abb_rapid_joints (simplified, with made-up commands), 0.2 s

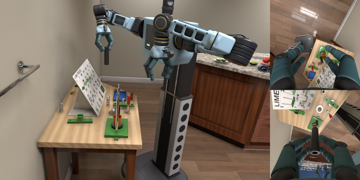R joints 116 77 -97 134 -62 79 60, 341 -174 1190, 2 40 -92, -100 6 0, 18, tips 19 -17 131, 19 17 131, -19 18 131, -19 -19 132. L joints 90 85 -69 140 -74 104 46, 303 278 1166, -1 1 -100, 98 -18 -1, 54, tips 18 35 131, 19 -35 131, -19 -36 131, -19 35 131. Torso joints 811. Base. Camera 868 944 1455, -52 -76 -39, -84 54 6
T_ROB_R: MoveAbsJ [116.1,77.5,-97.1,133.6,-61.6,79.1,60.5], v10, fine, tool0;
T_ROB_R: g_MoveTo 18.0;
T_ROB_R: Set_thumb [19.1,-17.4,131.0];
T_ROB_R: Set_index [18.6,16.7,130.8];
T_ROB_R: Set_middle [-18.6,18.2,131.4];
T_ROB_R: Set_ring [-18.6,-19.0,131.7];
T_ROB_L: MoveAbsJ [90.2,85.5,-69.3,140.2,-73.5,103.6,46.2], v10, fine, tool0;
T_ROB_L: g_MoveTo 54.0;
T_ROB_L: Set_thumb [18.4,35.2,131.1];
T_ROB_L: Set_index [18.6,-35.0,131.0];
T_ROB_L: Set_middle [-18.6,-35.6,130.9];
T_ROB_L: Set_ring [-18.6,35.0,131.0];
Set_torso [811.5];
Set_base [0.0,0.0,0.0];

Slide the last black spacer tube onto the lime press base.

T_ROB_R: MoveAbsJ [115.2,59.3,-97.5,127.2,-60.8,72.1,63.2], v400, fine, tool0;
T_ROB_R: g_MoveTo 18.2;
T_ROB_R: Set_thumb [19.0,-17.5,131.1];
T_ROB_R: Set_index [18.6,17.0,130.9];
T_ROB_R: Set_middle [-18.6,2.4,125.6];
T_ROB_R: Set_ring [-18.6,-1.8,125.6];
T_ROB_L: MoveAbsJ [90.2,85.6,-69.3,140.2,-73.5,103.5,46.0], v10, fine, tool0;
T_ROB_L: Set_index [18.6,-35.0,131.1];
T_ROB_L: Set_middle [-18.6,-35.0,131.1];
T_ROB_L: Set_ring [-18.6,34.9,130.8];
